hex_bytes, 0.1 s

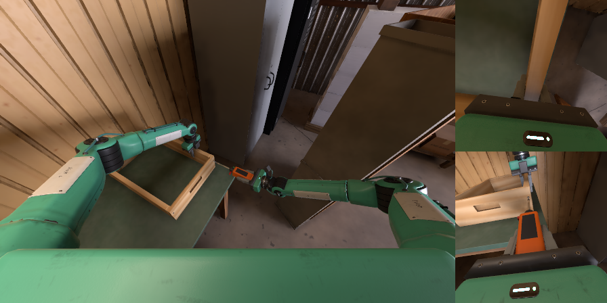R 73 712 429, -84 27 47, 49 0 87, 42. L -201 717 581, 0 100 1, 49 -1 87, 22. Base. Head 0 50. Camera 1578, 0 77 64, 100 0 0

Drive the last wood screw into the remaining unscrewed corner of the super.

8037FB80A800800800B5B7FB802800800800800FFF800800800800800
